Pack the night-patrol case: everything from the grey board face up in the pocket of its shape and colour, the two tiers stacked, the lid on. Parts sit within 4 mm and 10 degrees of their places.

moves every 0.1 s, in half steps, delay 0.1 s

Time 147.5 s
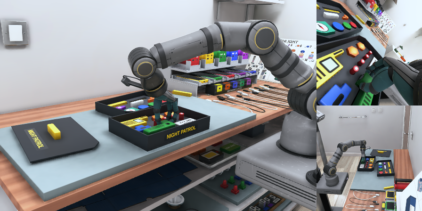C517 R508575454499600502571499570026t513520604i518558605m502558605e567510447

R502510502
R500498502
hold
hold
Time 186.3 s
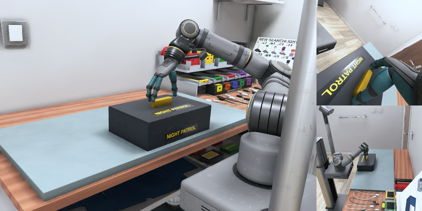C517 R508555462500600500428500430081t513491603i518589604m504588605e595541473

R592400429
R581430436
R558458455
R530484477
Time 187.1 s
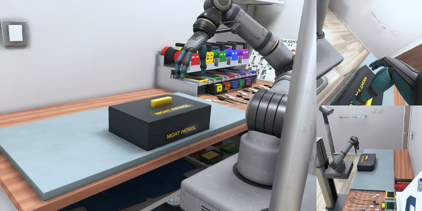C517 R526536448500600500428500430081t513491603i518588604m504588605e605536467

hold
hold
hold
hold
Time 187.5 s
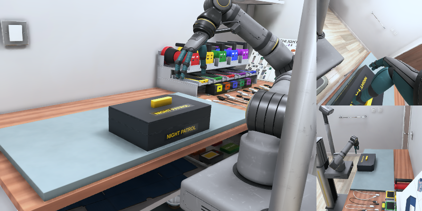C517 R526536448500600500428500430081t513491603i518588604m504588605e605536467

hold
hold
hold
hold
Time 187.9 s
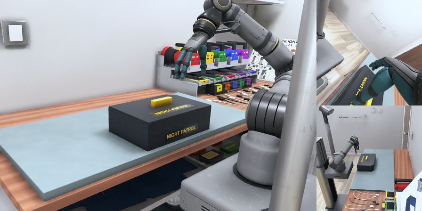C517 R526536448500600500428500430081t513491603i518588604m504588605e605536467

done
